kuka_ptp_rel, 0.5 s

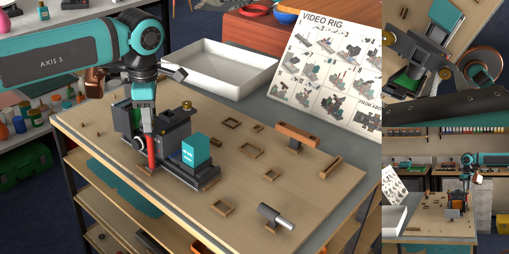R joints 25 -14 105 0 89 -145, 466 -190 160, 1 0 -100, -87 -49 -1, 33. Base. Camera -151 -637 665, 73 39 -57, 47 -88 -1

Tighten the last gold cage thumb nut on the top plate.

PTP_REL {A1 -0.07, A2 0.00, A3 0.01, A4 0.09, A5 -0.07, A6 1.25}
GRIP(0.0)
